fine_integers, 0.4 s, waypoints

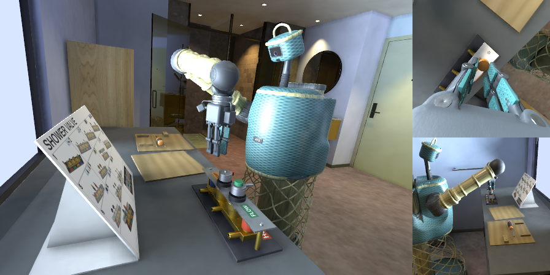R 645 180 161, -1 -1 -100, -99 -14 1, 22. Base. Camera 1075 663 364, -60 -76 -25, -80 60 9
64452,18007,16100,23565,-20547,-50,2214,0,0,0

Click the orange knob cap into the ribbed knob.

66479,26320,15673,21563,-22705,22,1288,-1,3,1
